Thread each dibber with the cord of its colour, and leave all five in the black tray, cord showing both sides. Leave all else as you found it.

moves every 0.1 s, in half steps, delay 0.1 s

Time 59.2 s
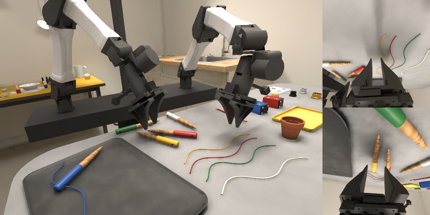C520 R484566385543586472560496580047 L551567380461590482552506415024

L520496498484520505500
hold
hold
L501496497
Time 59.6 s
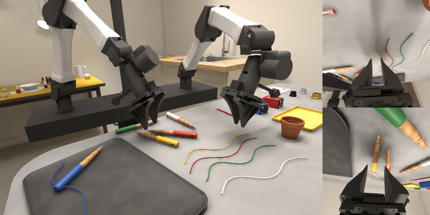C520 R484566385543586472560496580047 L555567380457588480542500409024

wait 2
R503508494 L494504494497502502500
R507518489501502502500 L491512492497504502500
R513528486 L486526492497504502500
R514534485502502499500 L483536491497504502500
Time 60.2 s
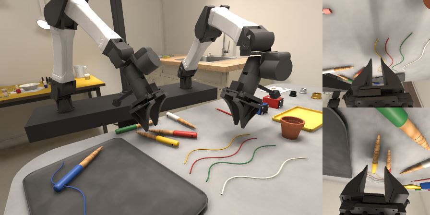C520 R485568384542587473560496580047 L554568379456587479541499409024

R512538489 L487540494
R508536493 L493536495
R503528498 L495530496
R500520500500500500500 L496522498
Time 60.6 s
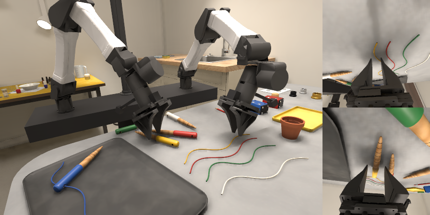C520 R486575382542587473561496579047 L552574378455587479540498408024

R500512500 L497514499
hold
R500504500 L497506499
hold
hold
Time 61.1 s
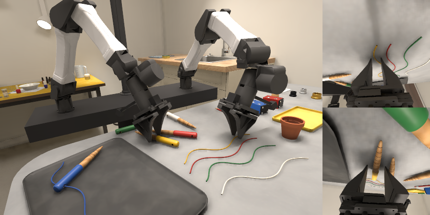C520 R486577382542587473561496579047 L552576378455587479540498408024

hold
R502502499500500500460 L497506499500500500484
R502502499500500500460
R502500499500500500460
hold
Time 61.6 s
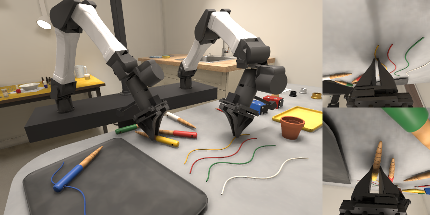C520 R486577382542587473561496579015 L552576378455587480540499408007

hold
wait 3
L501506495497502499497
hold
hold
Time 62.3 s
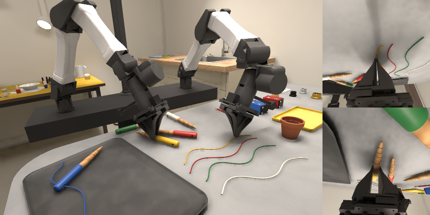C520 R486577382542587473561496579015 L552576378455587480540499408001

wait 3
R500494500 L500498496
R500486500 L500490496
R499470498 L501474497
R498456497 L501456497
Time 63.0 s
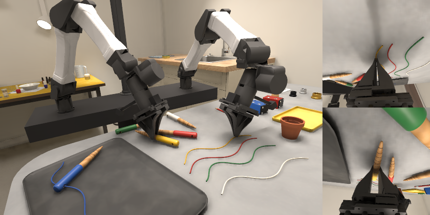C520 R486575382541587473561496579015 L552575378455587480540499408001

R501448497 L501446497
R501450497 L502448499
R501460497 L500460500
R500470500 L500470500
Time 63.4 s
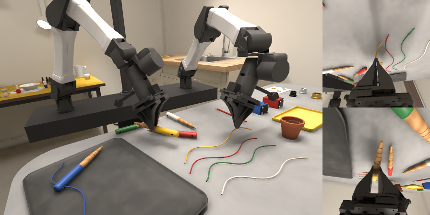C520 R486567382541587473561496579015 L552567378455587479540499408001

R500482500 L500482500
hold
hold
R502496499499500498500
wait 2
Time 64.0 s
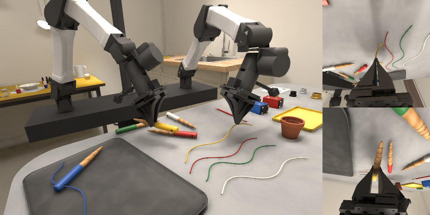C520 R486564382542587473561496579015 L552564378455587479540499408001

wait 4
R513492506501498497500 L498494501501496502500
R527488519501494495500 L495492503504490502500
R551482537502490492500 L490488506506480503500
R572480558504486491500 L488488507509470504500
R587474570506482490500 L486488508512464505500
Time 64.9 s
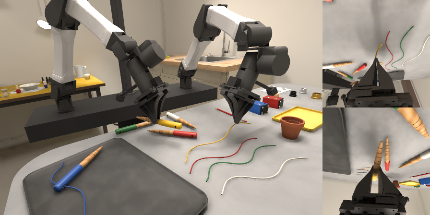C520 R491563385545586475558494581015 L551563379455587479545501411001

R589470574506482490500 L485488511514462504500
R590468575507480489500 L485486511514462504500
R587468575507480489500 L485484511514460504500
R585468571507482489500 L485484511514460504500
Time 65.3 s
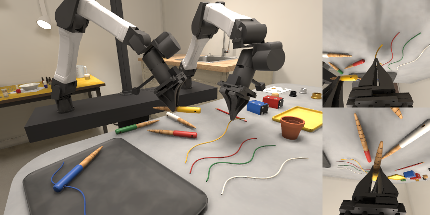C520 R507557397553583483547488587015 L549561381458588476564510424001

R579470565507484492500 L486486512514460504500
R565478553505486493500 L488488511514462504500
R544486537504490495500 L490486510514462504500
R525494523 L488486511514462504500
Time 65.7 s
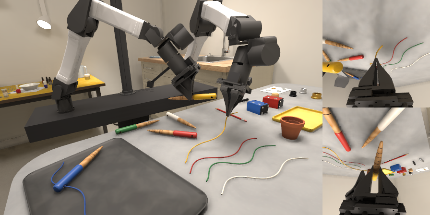C520 R522551409560580492536482591015 L546559383462589474581518444001

L487486510514460504500
L487488510514462504500
L489488509511464503500
L491490508508472502500
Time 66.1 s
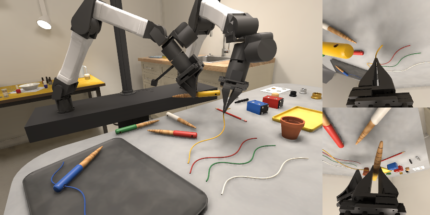C520 R525550412561579494534481592015 L543557385465590474591525467001

L493492504505480501500
L496494500504488500500
L499496498502494499500
hold
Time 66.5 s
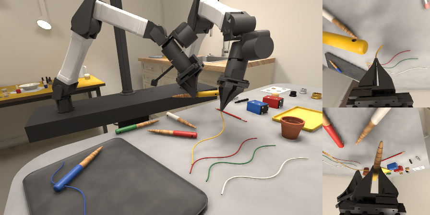C520 R525550412561579494534481592015 L542556386468591473594528481001

hold
hold
hold
R508508502499506503500
R518516503498514504500
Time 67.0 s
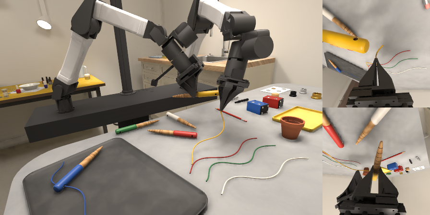C520 R525550412561579494534481592015 L542556386468591473594528482001

R530522504496522505500
R537526504496528505500
R542530506495530507500
R540530505495530507500
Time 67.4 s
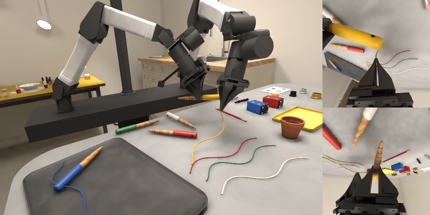C520 R531554412557580483547485587015 L542556386468591473594528482001

R534526503495526507500
R525522499496522505500
R514512496
R503504494
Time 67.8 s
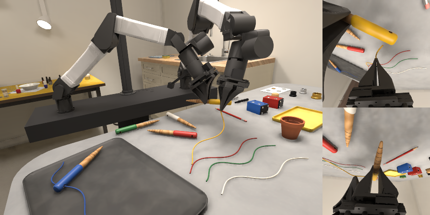C520 R537558413551582473560489579015 L542555386468591473594528482001

R499498494500502500500
R498500497
hold
hold
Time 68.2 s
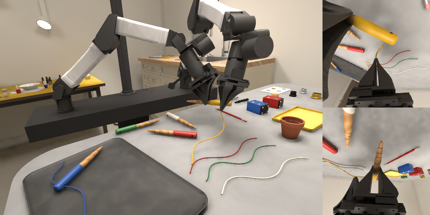C520 R537559412550582472561489578015 L542556386468591473594528482001

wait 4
R496496493
R491496489
R494494490
hold
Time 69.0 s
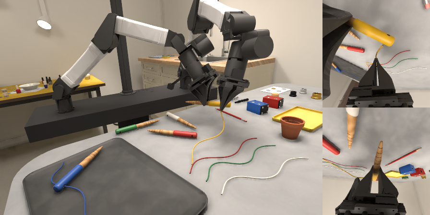C520 R535559411550582472562489578015 L542555386468591473594528482001

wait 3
R505494504
R506494506499500498500
hold
hold
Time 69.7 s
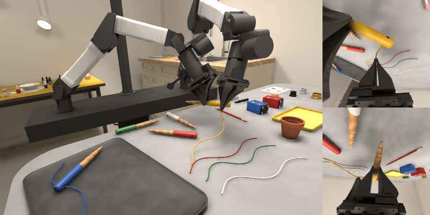C520 R536558411550582472562489578015 L542555386468591473594528482001

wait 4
R501498502
R499498498
R499500494
R497502495
R498500497501500497500
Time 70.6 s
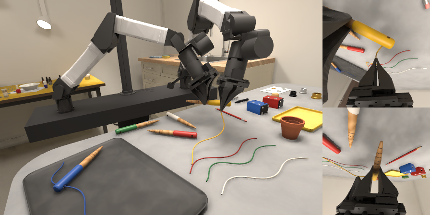C520 R536558411550582472562489578015 L542555386468591473594528482001

R498498497
R500494496
R501494495
R500496493
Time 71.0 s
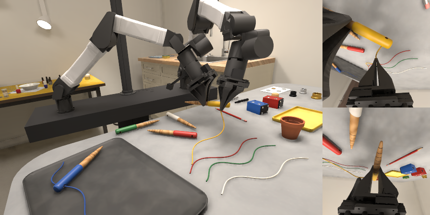C520 R535559410550582472562489578015 L542555386468591473594528482001

R496496493
R491496492
R488496486
R486496480
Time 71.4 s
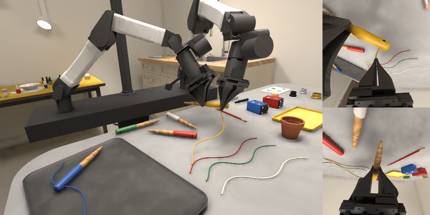C520 R533559409550582472562489578015 L542555386468591473594528482001

R484496477
R485496474
R489496472
R491496473
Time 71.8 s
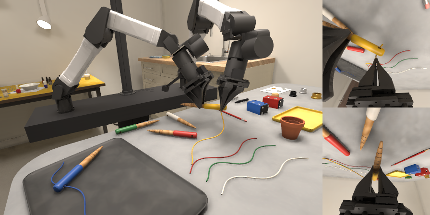C520 R530559404550582472562489578015 L542555386468591473594528482001

R496494481
hold
hold
hold
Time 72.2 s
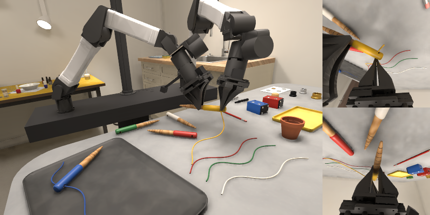C520 R528559401550582472562489578015 L542555386468591473594528482001

hold
L501498502500500500508
hold
hold
L503500501
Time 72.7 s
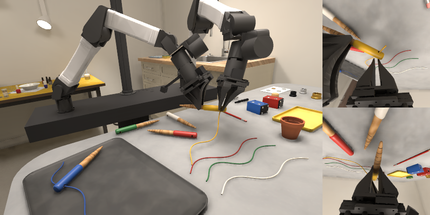C520 R529559402550582472562488578015 L542555386468591473594528481008

L503494501
L500486500
L500478500
L501472502498504501500
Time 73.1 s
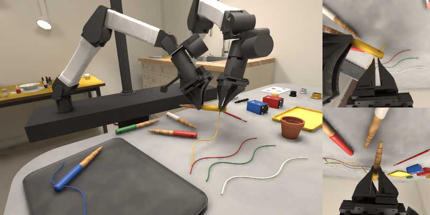C520 R529559402550582472562488578015 L541554386468591473594528481008

L505474509496514505508
L507482517492524509500
L513488523489532513512
L516492528487534514500
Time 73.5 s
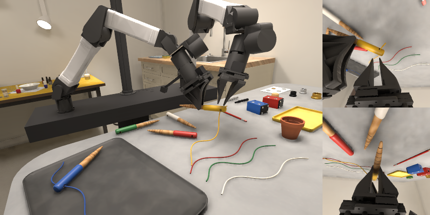C520 R529559402550582472562488578015 L543551388462589474591531472022

L516494528489532513504
L511498524491526512500
L507498517493518508500
hold
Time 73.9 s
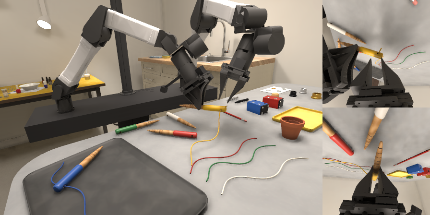C520 R529559402550582472562488578015 L545550393451584477581535453026

L500502504499504503500
hold
hold
hold
L502508499
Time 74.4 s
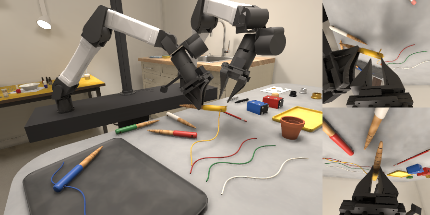C520 R529559402550582472562488578015 L546550393449583477580535451026

L506518499
L506526499
L504530500
L501528502
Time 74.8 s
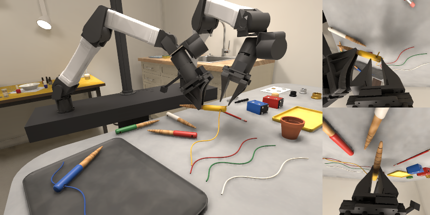C520 R529559402550582472562488578015 L547553393449583478580536451026

L497524502
L496516500
hold
hold
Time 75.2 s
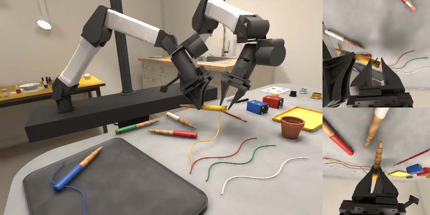C520 R529559401550582472562488578015 L547557394449583478580535451026

L499502498498502501474
hold
hold
L501502497
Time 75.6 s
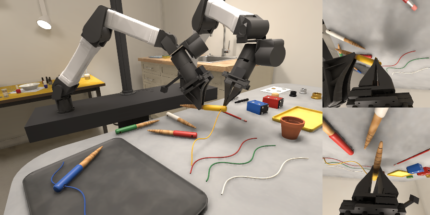C520 R529559401551582472562488578015 L547557394448583478579536451000

hold
hold
hold
hold
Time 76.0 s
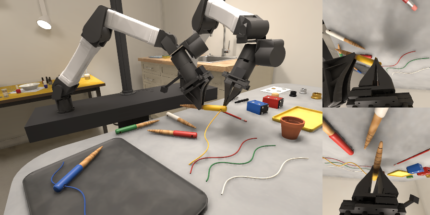C520 R529559401551582472562488578015 L547557394448583478579536451000

hold
R496496493 L505500501
R491494489 L508498507
R486492480 L513492515
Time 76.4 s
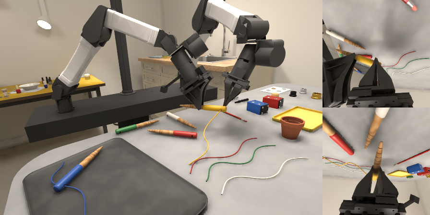C520 R528559401550582472562488578015 L547557394448583478579536451000

R482488473 L518488524
R478486466 L522484531500500500500
R477486465 L524482534
R477486465 L525482536
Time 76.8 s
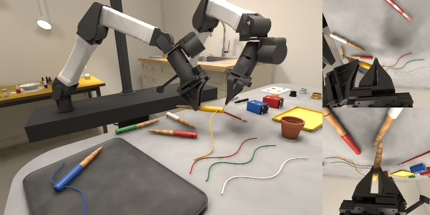C520 R524558396550582472562489578015 L550555399449583478579536451000

R481486467 L524484534
R485486474 L518486527
R491488480 L513490518
L509494511
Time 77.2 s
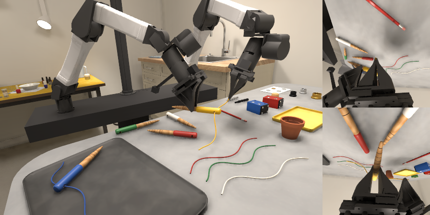C520 R520556390550582472562489578015 L554552404448583478579536451000

hold
hold
hold
hold
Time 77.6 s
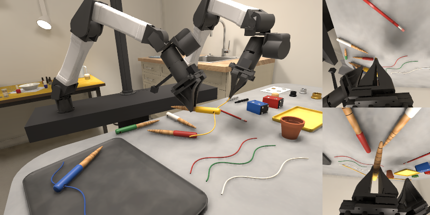C520 R520556390550582472562489578015 L555552405448583477579536451000

hold
hold
hold
hold
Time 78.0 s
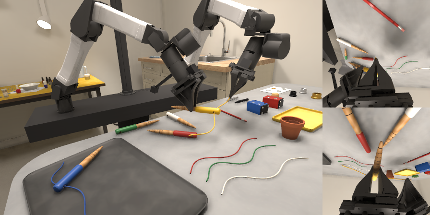C520 R520556390550582472562489578015 L555552405448583477579536451000

L499498503500500500520
hold
hold
hold
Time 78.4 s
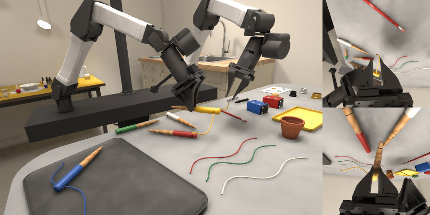C520 R520556390550582472562489577015 L555552405448583477579536451020

hold
hold
hold
hold
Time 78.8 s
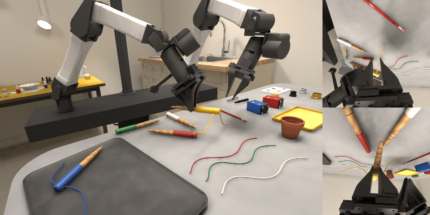C520 R520556390550582472562489577015 L555552405448583477579536451020

hold
hold
hold
hold
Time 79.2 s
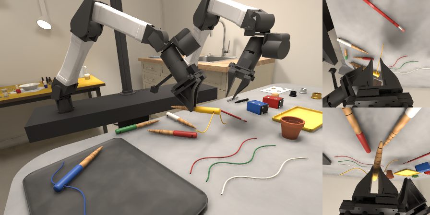C520 R520556390550582472562489577015 L555552405448583477579536451020

hold
hold
hold
hold
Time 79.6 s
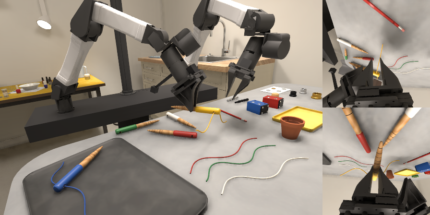C520 R520556390550582472562489577015 L555552405448583477579536451020

hold
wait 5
R495486496499504498500 L501504490496506498500
R485478490500512500500 L500510477494510494500
R467464482501524502500 L506518458490518490500
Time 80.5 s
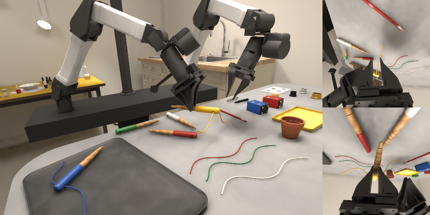C520 R519555389550582471563489577015 L555552404449583477579535449020

R451456475502534503500 L506526441486526487503
R439456466502540503500 L508530431482532485500
R430466462502544503500 L510532425481534483504
R421482460503546505500 L509534423480534481500
